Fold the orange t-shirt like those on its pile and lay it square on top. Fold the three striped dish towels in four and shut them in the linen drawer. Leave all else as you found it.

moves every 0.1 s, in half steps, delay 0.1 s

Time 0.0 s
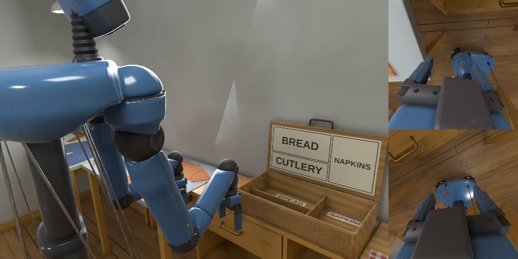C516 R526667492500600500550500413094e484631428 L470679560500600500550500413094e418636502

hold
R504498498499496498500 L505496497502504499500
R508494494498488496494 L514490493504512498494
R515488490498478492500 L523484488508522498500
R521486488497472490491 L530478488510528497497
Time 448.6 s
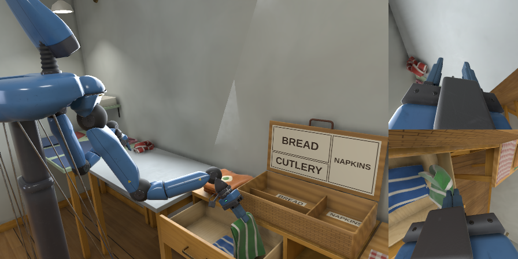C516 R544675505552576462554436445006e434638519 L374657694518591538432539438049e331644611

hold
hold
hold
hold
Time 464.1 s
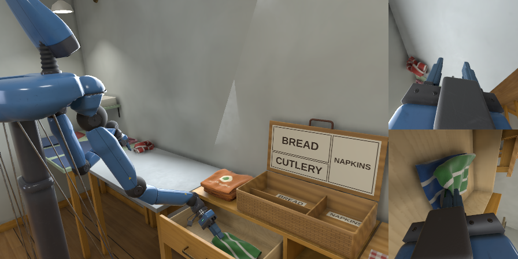C516 R519716533556562445543421455006e425640532 L374657694518591538432539438049e331644611

hold
hold
hold
hold
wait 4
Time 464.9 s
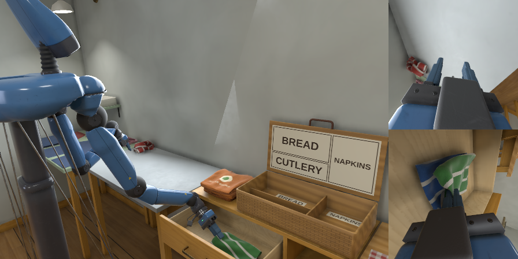C516 R519716533556562445543421455006e425640532 L374657694518591538432539438049e331644611

hold
hold
hold
hold
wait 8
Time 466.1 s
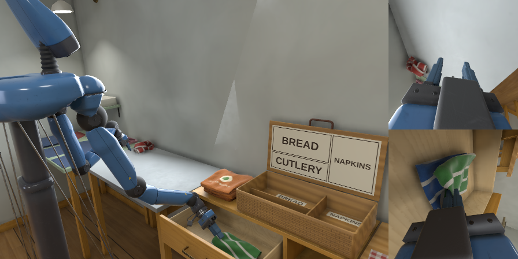C516 R519716533556562445543421455006e425640532 L374657694518591538432539438049e331644611

hold
hold
hold
hold
hold
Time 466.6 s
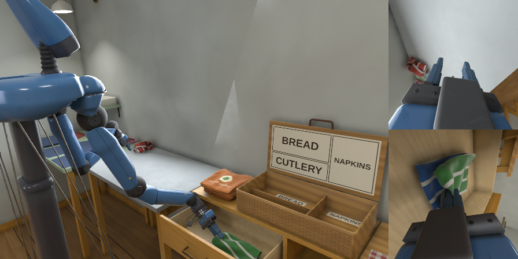C516 R519716533556562445543421455006e425640532 L374657694518591538432539438049e331644611

hold
hold
hold
hold
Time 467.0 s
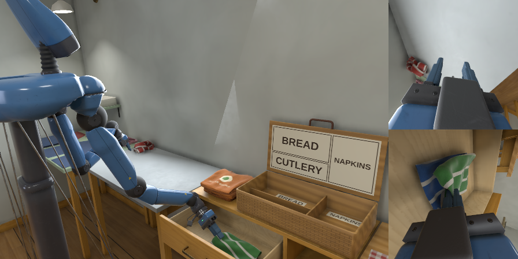C516 R519716533556562445543421455006e425640532 L374657694518591538432539438049e331644611

R503492496502500504500
R505484493505500506500
R510478488510500511500
R511474486513502513500
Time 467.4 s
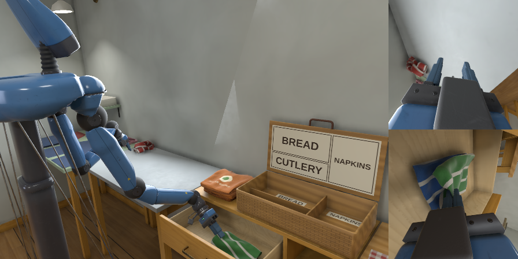C516 R520714532554565447546424453006e425640531 L374657694518591538432539438049e331644611

R513472487514502515500
R515472486514502515500
R517474485517500516500
R516476483517500516500
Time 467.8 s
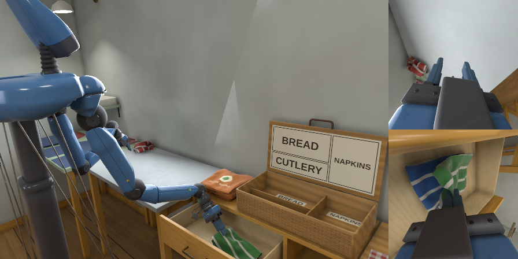C516 R523707529545577454553436445006e425641528 L374657694518591538432539438049e331644611

R515476481518500518500
R515476481518500518500
R516476483518500518500
R516478483518500518500
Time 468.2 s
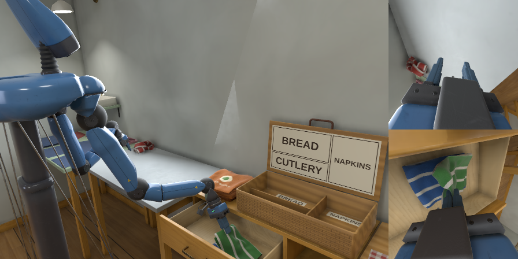C516 R526702525533588466561452437006e429639525 L374657694518591538432539438049e331644611

R513484487514500515500
R509490491510500511500
R504494496505500506500
hold
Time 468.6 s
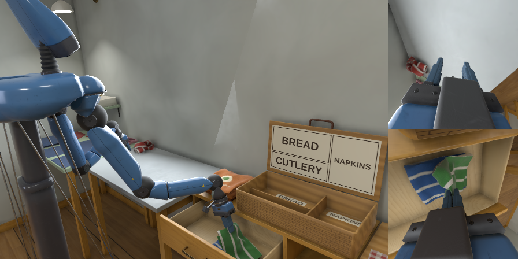C516 R529699523524594475566466433006e437637523 L374657694518591538432539438049e331644611

hold
hold
hold
hold
hold
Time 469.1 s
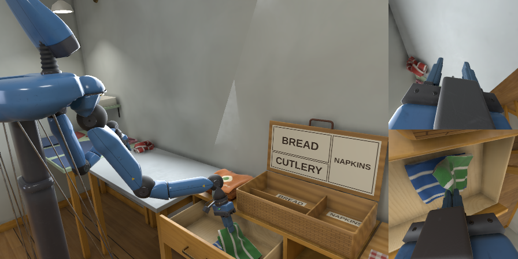C516 R529699523524594475566466433006e437636523 L374657694518591538432539438049e331644611

hold
hold
hold
hold
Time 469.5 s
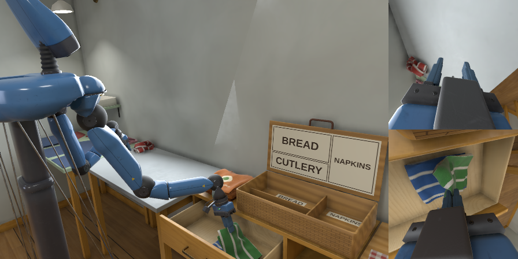C516 R529699523524594475566466433006e437636523 L374657694518591538432539438049e331644611

hold
hold
hold
hold
hold
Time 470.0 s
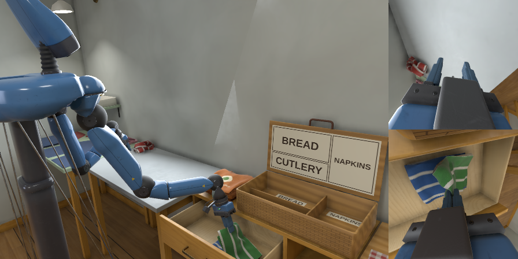C516 R529699523524594475566466433006e437636523 L374657694518591538432539438049e331644611

hold
hold
hold
hold
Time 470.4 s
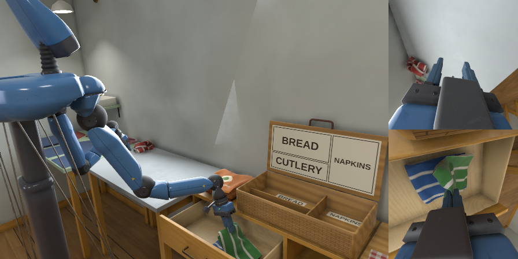C516 R529699523524594475566466433006e437636523 L374657694518591538432539438049e331644611

hold
hold
hold
hold
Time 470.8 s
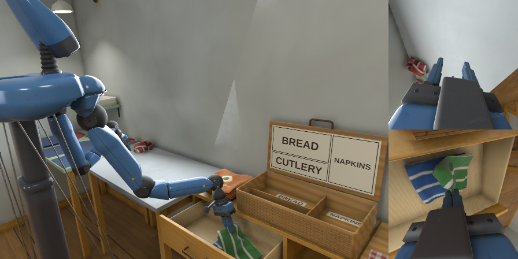C516 R529699523524594475566466433006e437636523 L374657694518591538432539438049e331644611

hold
hold
hold
hold
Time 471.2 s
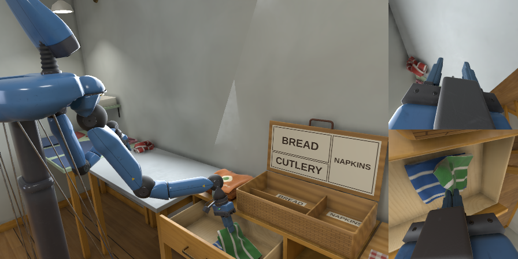C516 R529699523524594475566466433006e437636523 L374657694518591538432539438049e331644611

hold
hold
hold
hold
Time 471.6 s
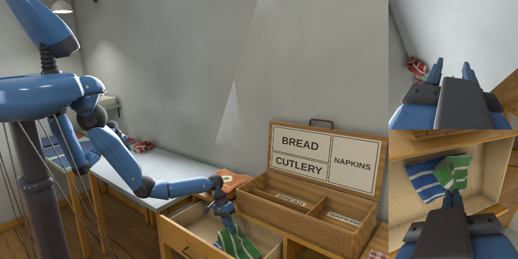C516 R529699523524594475566466433006e437636523 L374657694518591538432539438049e331644611

hold
hold
hold
hold
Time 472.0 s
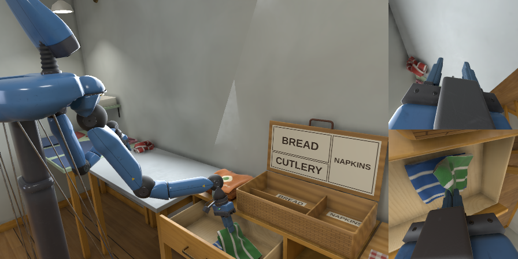C516 R529699523524594475566466433006e437636523 L374657694518591538432539438049e331644611

hold
hold
hold
hold
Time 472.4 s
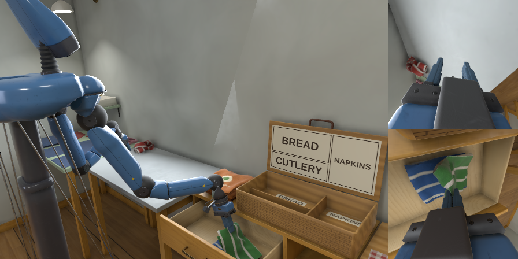C516 R529699523524594475566466433006e437636523 L374657694518591538432539438049e331644611

hold
hold
hold
hold
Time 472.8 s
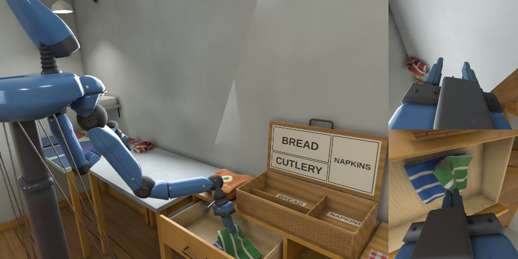C516 R529699523524594475566466433006e437636523 L374657694518591538432539438049e331644611

hold
hold
hold
hold
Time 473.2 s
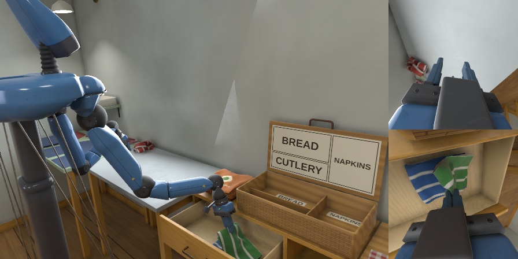C516 R529699523524594475566466433006e437636523 L374657694518591538432539438049e331644611

hold
hold
hold
hold
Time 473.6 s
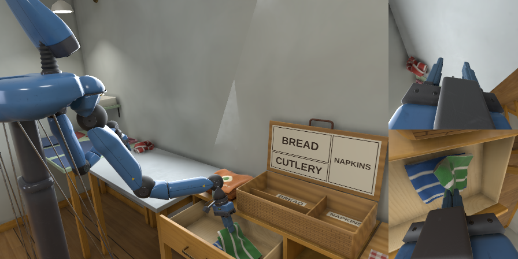C516 R529699523524594475566466433006e437636523 L374657694518591538432539438049e331644611

hold
hold
hold
hold
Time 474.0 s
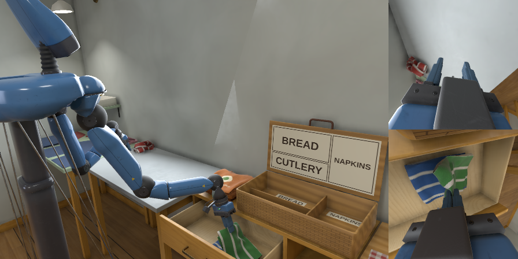C516 R529699523524594475566466433006e437636523 L374657694518591538432539438049e331644611

hold
hold
hold
hold
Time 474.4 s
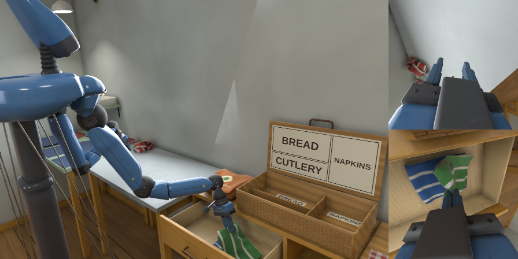C516 R529699523524594475566466433006e437636523 L374657694518591538432539438049e331644611

hold
hold
hold
hold
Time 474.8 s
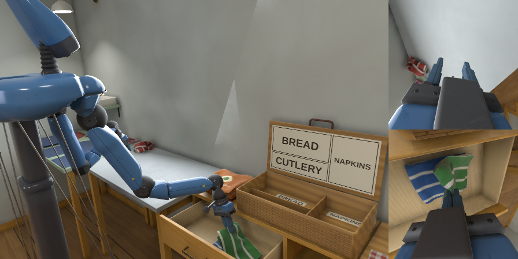C516 R529699523524594475566466433006e437636523 L374657694518591538432539438049e331644611

hold
R496506502504502503500
R494516505506502508500
R491524509508502512500
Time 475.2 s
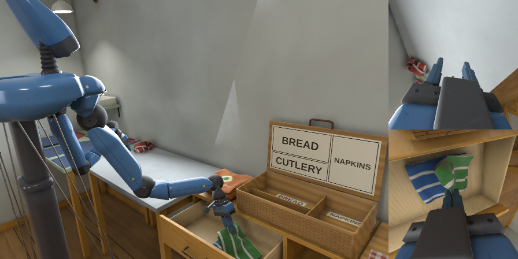C516 R529700523523594476566467432006e437636523 L374657694518591538432539438049e331644611

R490530512509502513500
R489532514507500510500
R489528514504500507500
R486526516501500502500
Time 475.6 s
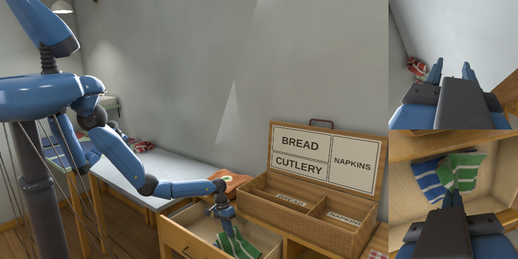C516 R526707526514597481568477430006e441634524 L375657694518591538432539438049e331644611

R487526515496500497500
R487526513492500493500
R488522512489500487500
R490520512486500485500
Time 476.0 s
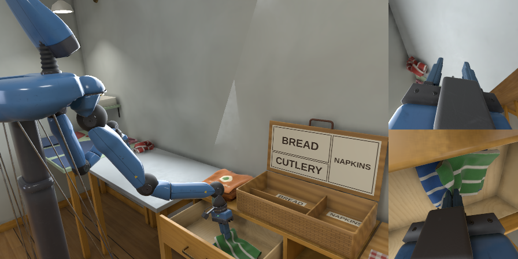C516 R524712529515596478567474431006e439635525 L374657694518591538432539438049e331644611

R492518511483500484500
R493514508487500487500
R494510505490500489500
hold
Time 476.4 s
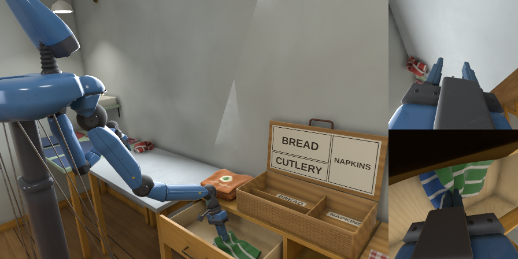C516 R522716531527591467563458435006e434637528 L374657694518591538432539438049e331644611

hold
hold
hold
hold
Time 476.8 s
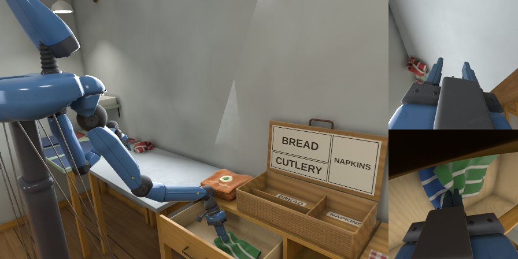C516 R522717531528590466562456435006e433638528 L374657694518591538432539438049e331644611

hold
hold
hold
R500500500
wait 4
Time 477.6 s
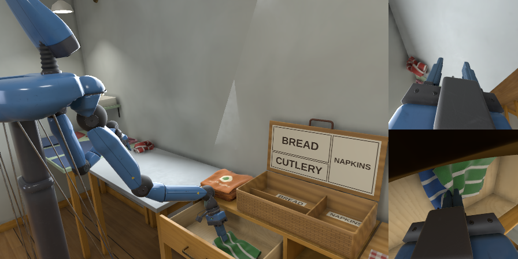C516 R522717531528590466562456435006e434637528 L374657694518591538432539438049e331644611

hold
hold
hold
hold
hold
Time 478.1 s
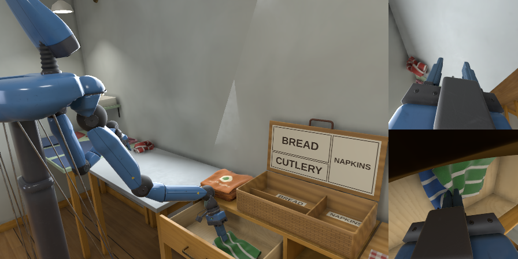C516 R522717531528590466562456435006e434637528 L374657694518591538432539438049e331644611

hold
hold
hold
hold
hold
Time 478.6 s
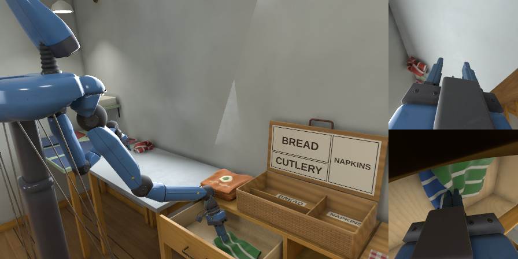C516 R522717531528590466562456435006e434637528 L374657694518591538432539438049e331644611

hold
hold
hold
hold
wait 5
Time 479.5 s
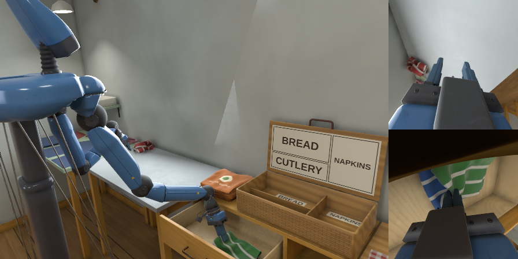C516 R522717531528590466562456435006e434637528 L374657694518591538432539438049e331644611

hold
hold
hold
hold
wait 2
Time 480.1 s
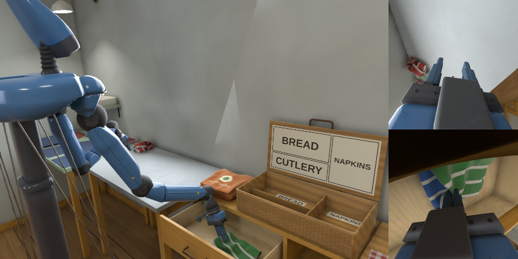C516 R522717531528590466562456435006e434637528 L374657694518591538432539438049e331644611

hold
hold
hold
hold
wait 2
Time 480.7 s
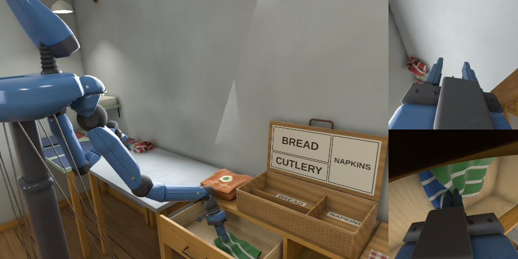C516 R522717531528590466562456435006e434637528 L374657694518591538432539438049e331644611

hold
hold
hold
hold
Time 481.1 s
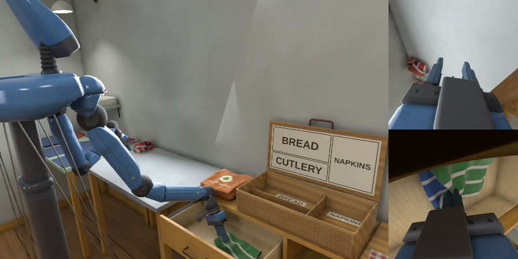C516 R522717531528590466562456435006e434637528 L374657694518591538432539438049e331644611

hold
hold
hold
hold
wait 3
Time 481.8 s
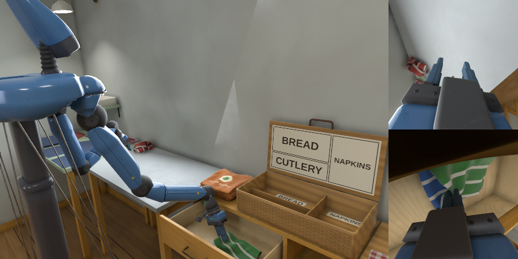C516 R522717531528590466562456435006e434637528 L374657694518591538432539438049e331644611

hold
hold
R499502503496500496500
R500504504491498491500
